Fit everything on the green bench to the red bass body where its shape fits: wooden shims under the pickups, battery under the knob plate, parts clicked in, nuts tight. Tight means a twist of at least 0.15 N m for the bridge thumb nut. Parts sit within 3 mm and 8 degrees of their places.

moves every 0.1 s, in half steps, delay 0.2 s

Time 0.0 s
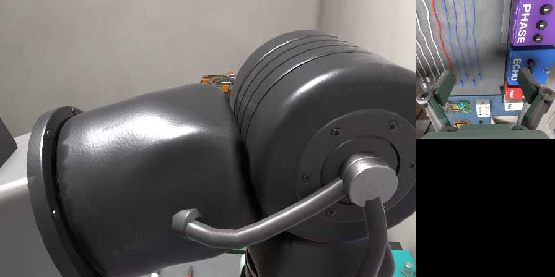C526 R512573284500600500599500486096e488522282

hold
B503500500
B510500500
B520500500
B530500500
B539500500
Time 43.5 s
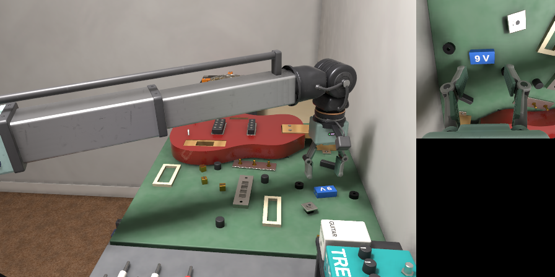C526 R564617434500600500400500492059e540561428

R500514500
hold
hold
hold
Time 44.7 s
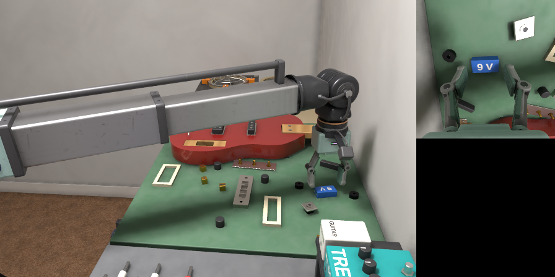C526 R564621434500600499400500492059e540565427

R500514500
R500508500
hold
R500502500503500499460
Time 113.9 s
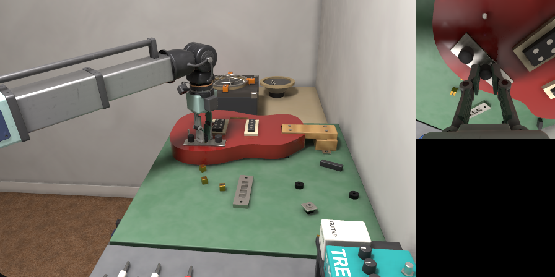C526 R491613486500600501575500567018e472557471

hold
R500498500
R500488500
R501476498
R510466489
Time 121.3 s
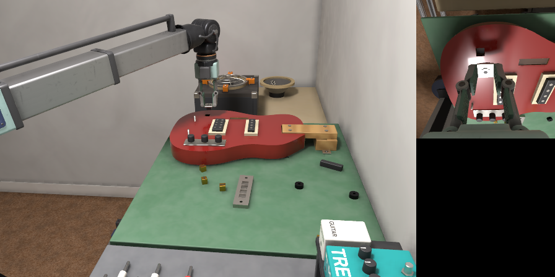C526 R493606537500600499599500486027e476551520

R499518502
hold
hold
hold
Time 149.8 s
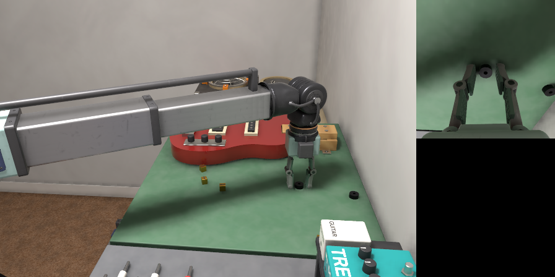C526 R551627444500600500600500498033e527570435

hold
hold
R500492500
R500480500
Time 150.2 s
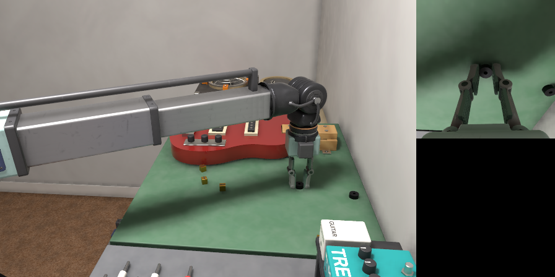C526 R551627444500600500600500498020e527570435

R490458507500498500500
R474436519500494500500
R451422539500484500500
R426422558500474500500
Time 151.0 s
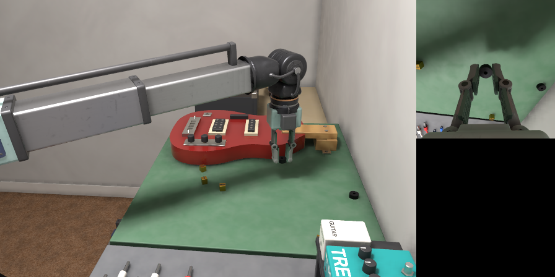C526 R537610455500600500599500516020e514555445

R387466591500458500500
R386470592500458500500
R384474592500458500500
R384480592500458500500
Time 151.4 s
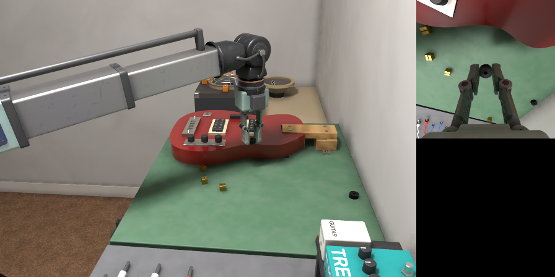C526 R516603471501600500591500541020e497549457

R383484593499456502500
R383488593501456503500
R383494593501458503500
R385500590502460501500
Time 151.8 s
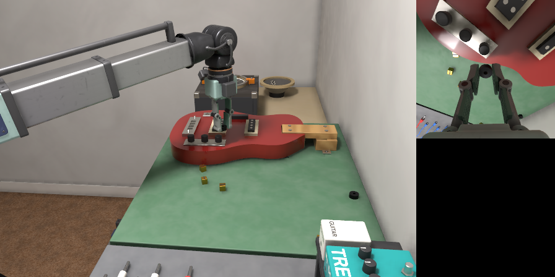C526 R500601484500600499581500559020e480547470

R398508581500468500500
R416518567500476500500
R440528547
R465532528
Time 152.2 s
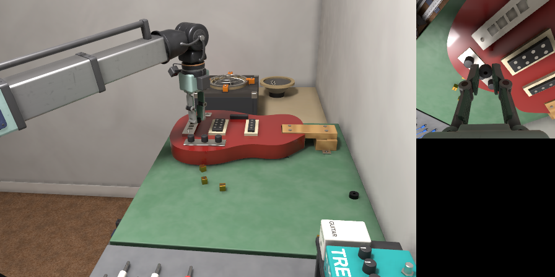C526 R483602498500600499568500573020e465548481

R483530512
R496524505
hold
hold
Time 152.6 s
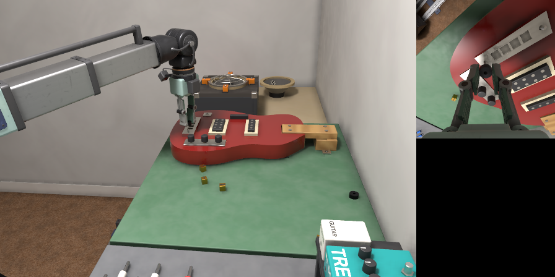C526 R479607501500600499566500575020e461552484

R500502500
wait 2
R500506500
R501510498
R501516498
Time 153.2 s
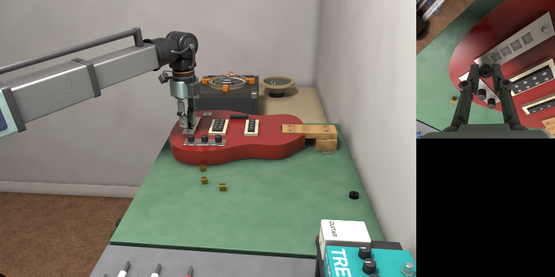C526 R479608501500600500566500575020e461553484

R501516498
R500516500
R500512500
hold
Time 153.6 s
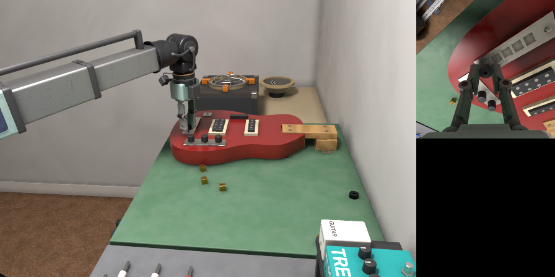C526 R479610501500600500566500575020e461555484

hold
hold
R500502500500542500500
R500502500500584500500
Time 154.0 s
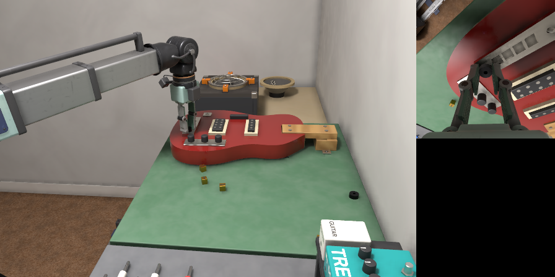C526 R479611501500600500566500575020e461556484

R500502500500618500500
R500502500500632500500
R500502500500636500500
R500502500500638500500
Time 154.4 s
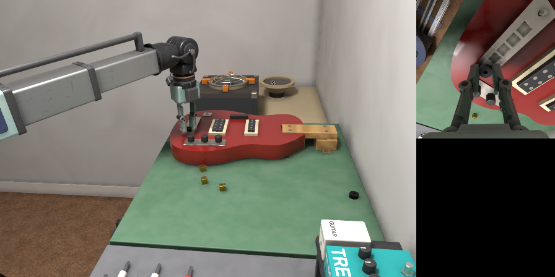C526 R479611501500600500591500541020e461556484

R500502500500640500500
R500502500500640500500
R500502500500640500500
R500502500501638498500
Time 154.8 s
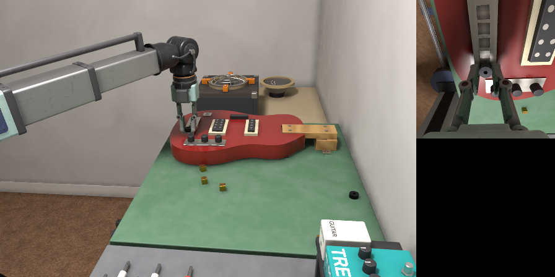C526 R479611501500600500594500467020e461556484

R500502500501638498500
R501502498500638500500
R501502498500640500500
R501502498500640500500
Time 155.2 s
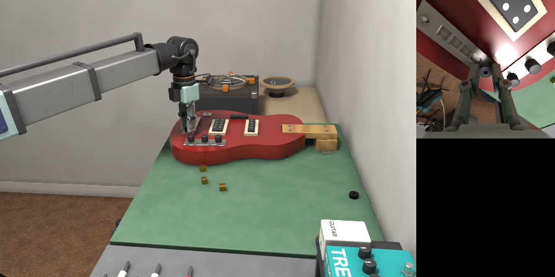C526 R479611501500600500546500411020e461556484

R501502498500640500500
R501502498500640500500
R501502498500638500500
R501502498500638500500
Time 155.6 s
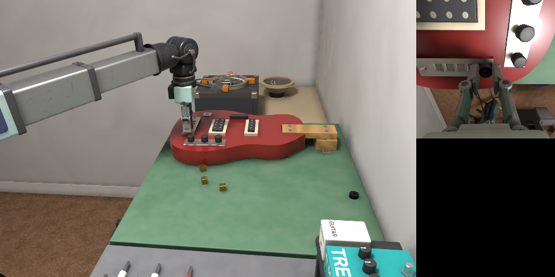C526 R479611501500600500471500404020e461556484

R501502498500638500500
R501502498500640500500
R501502498500640500500
R501502498500640500500
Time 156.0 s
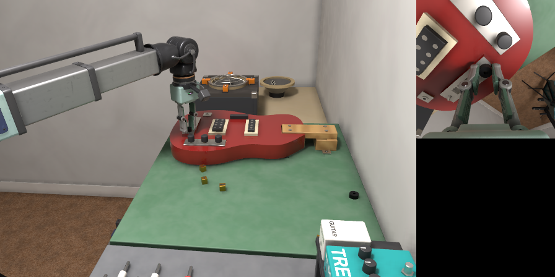C526 R479611501500600500413500450020e461556484

R501502498500640500500
R501502498500632500500
R501502498500596500500
R501502498500556500500
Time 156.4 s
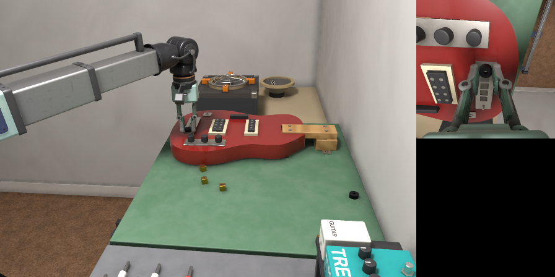C526 R479611501500600500403500524020e461556484

hold
hold
hold
hold
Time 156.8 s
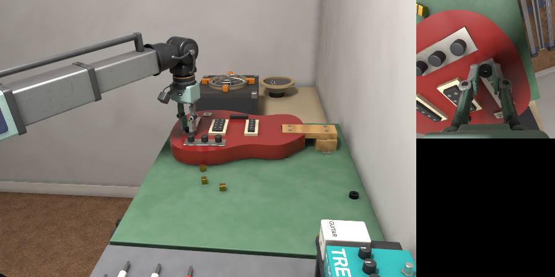C526 R479611501500600500416500554020e461556484

R501502498500500500510
hold
hold
hold
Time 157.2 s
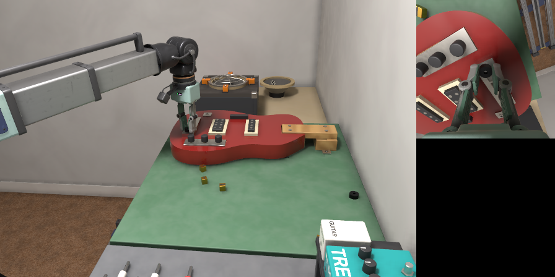C526 R479611501500600500417500555029e461556483

R499500502500492500500
R499500502500456500500
R500500500500414500500
R500500500500382500500
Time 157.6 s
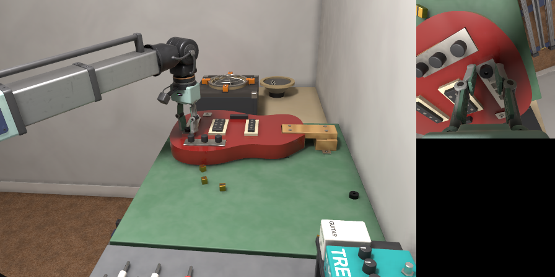C526 R479611501500600500413500550030e461556484

R500500500500366500500
R500500500500360500500
R500500500500358500500
R500500500500358500500
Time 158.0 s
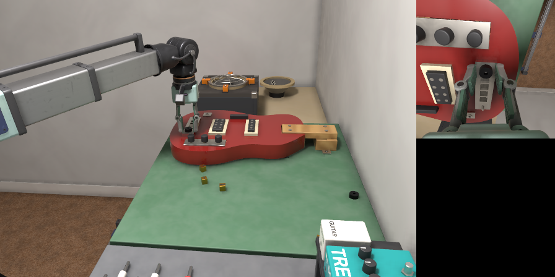C526 R479611501500600500401500485030e461556483

R500500500500358500500
R500500500500358500500
R500500500500358500500
R500500500500358500500
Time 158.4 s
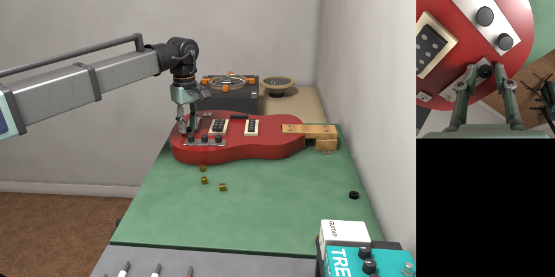C526 R479611501500600500440500420030e461556484

R500500500500358500500
R500500500500360500500
R500500500500360500500
R500500500500358500500
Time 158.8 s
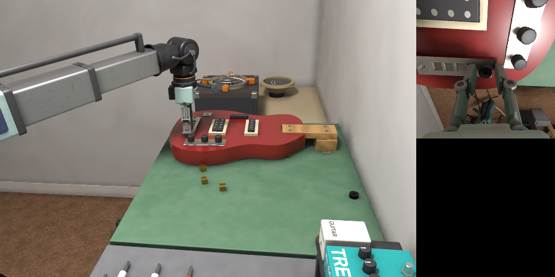C526 R479611501500600500514500401030e461556484

R500500500500358500500
R500500500500358500500
R500500500500358500500
R500500500501358498500
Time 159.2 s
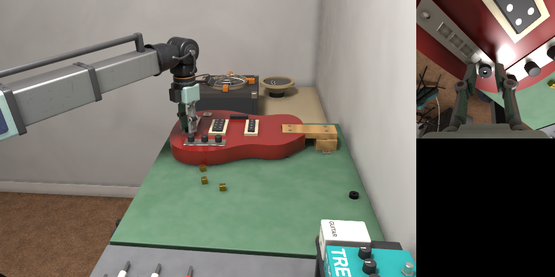C526 R479611501500600500579500439030e461556484

R500500500500358500500
R500500500500358500500
R500500500500358500500
R500500500500358500500
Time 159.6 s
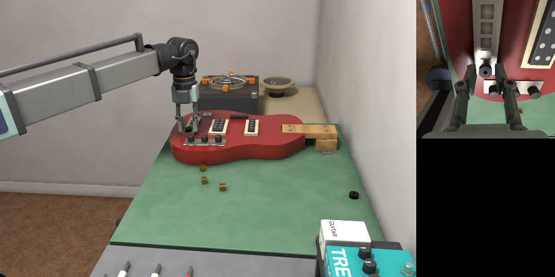C526 R479611501500600500599500512030e461556484

R500500500500358500500
R500500500500358500500
R500500500500358500500
R500500500500358500500
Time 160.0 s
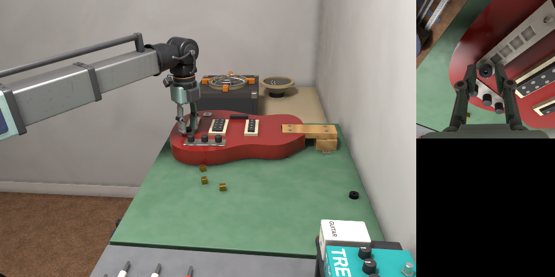C526 R479611501500600500562500578030e461556484

R500500500500358500500
R500500500500358500500
R500500500500366500500
R500500500500402500500
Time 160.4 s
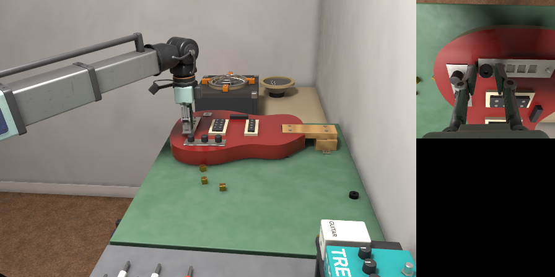C526 R479611501500600500489500599030e461556484

R500500500500444500500
hold
R500500500500492500470
hold
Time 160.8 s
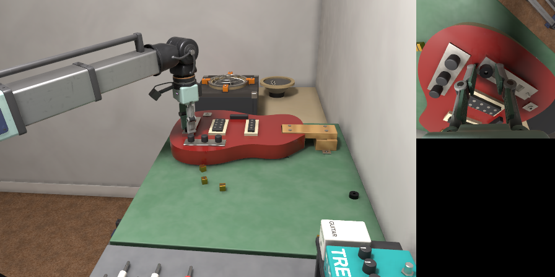C526 R479611501500600500449500586030e461556484

hold
hold
hold
hold
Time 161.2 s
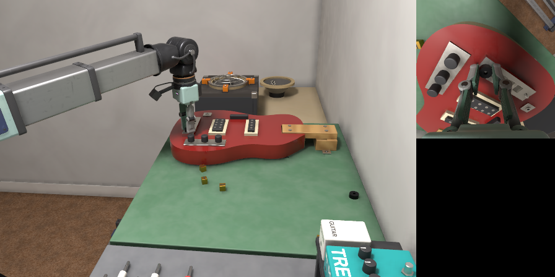C526 R479611501500600500448500586020e461556484

R501500498500508500500
R501500498500544500500
R501500498500586500500
R500500500500618500500
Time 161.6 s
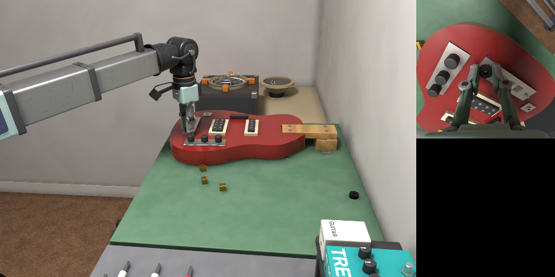C526 R479611501500600500453500588020e461556484

R501500498500634500500
R501500498500640500500
R501500498500642500500
R501500498500642500500
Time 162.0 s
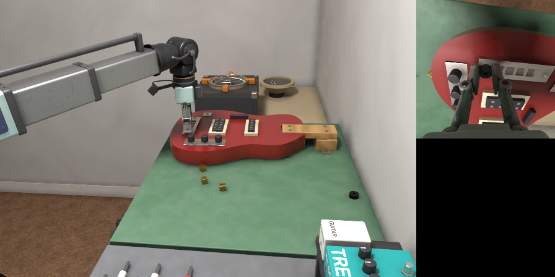C526 R479611501500600500518500598019e461556484

R501502498500642500500
R501502498500642500500
R501502498500644500500
R501502498500644500500
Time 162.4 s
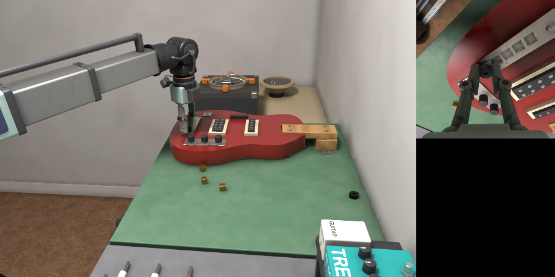C526 R479611501500600500582500558019e461556484

R501502498500644500500
R501502498500642500500
R501502498500642500500
R499502497500642500500
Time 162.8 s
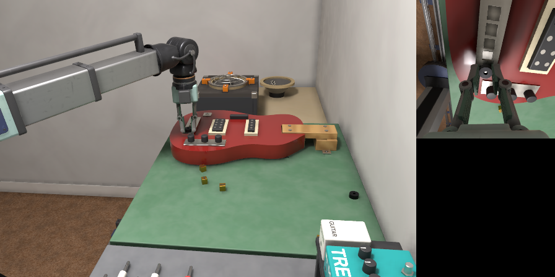C526 R479611501500600500599500483019e461556484

R499502497500642500500
R499502497500642500500
R499502497500644500500
R499502497500644500500
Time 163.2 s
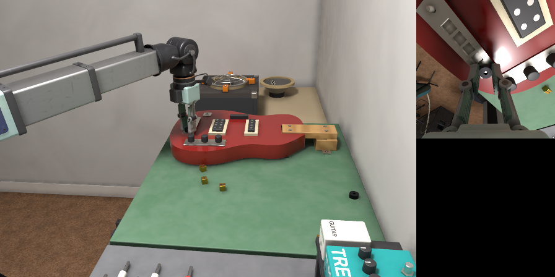C526 R479612501500600500559500419019e461556484

R499502497500644500500
R499502497500642500500
R499502497500642500500
R498502499500642500500
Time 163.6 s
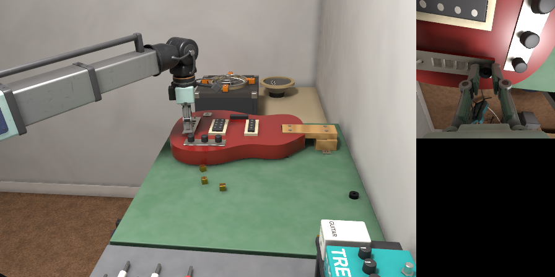C526 R479612501500600500485500401019e461556484

R498502499500642500500
R498502499500642500500
R500502500500642500500
R500502500500642500500
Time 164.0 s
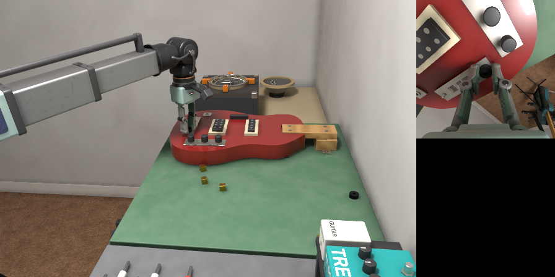C526 R479612501500600500420500440019e461556484

R500502500500642500500
R500502500500642500500
R500502500500636500500
R500502500500600500500
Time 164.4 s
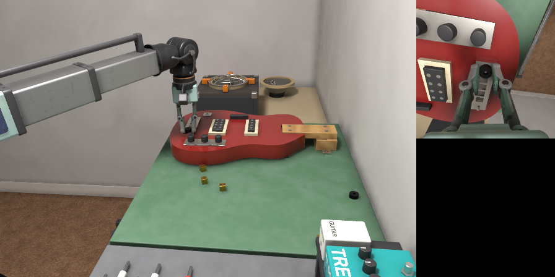C526 R479612501500600500401500514019e461556484

hold
hold
hold
hold
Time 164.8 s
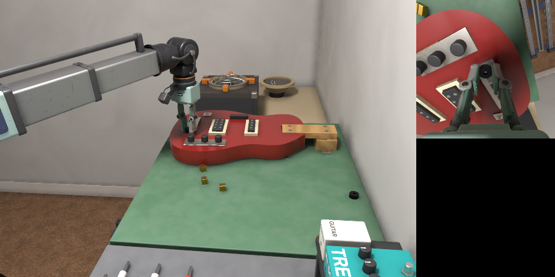C526 R479612501500600500416500554019e461556484

hold
R500502500500500500510
hold
hold
hold
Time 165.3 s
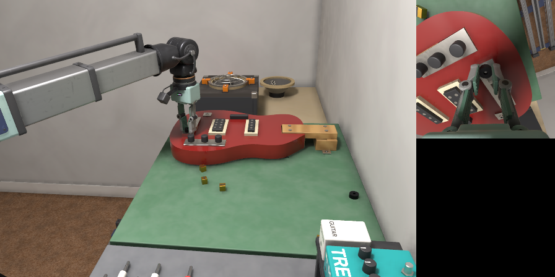C526 R479612501500600500416500555020e461556484

R500500500500492500500
R500500500500456500500
R500500500500414500500
R500500500500382500500
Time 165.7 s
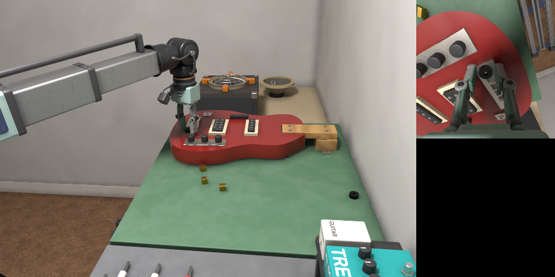C526 R479612501500600500413500550030e461556484

R500500500500366500500
R500500500500362500500
R500500500500360500500
R500500500500358500500
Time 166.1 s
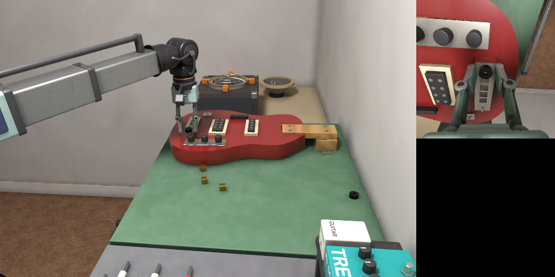C526 R479612501500600500401500485029e461556484

R500500500500358500500
R500500500500358500500
R500500500500358500500
R500500500500358500500
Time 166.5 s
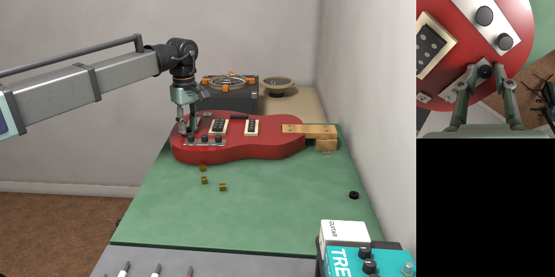C526 R479612501500600500440500420029e461556484

R500500500499358502500
R500500500499358502500
R500500500500358500500
R500500500500358500500
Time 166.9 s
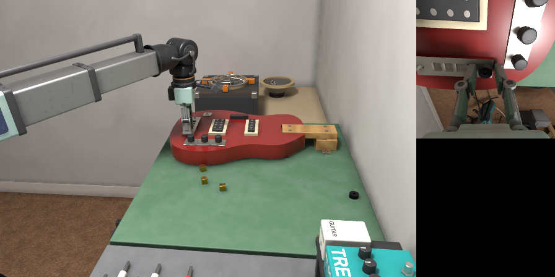C526 R479612501500600500514500401029e461556484

R500500500500358500500
R500500500500358500500
R500500500500358500500
R500500500500358500500
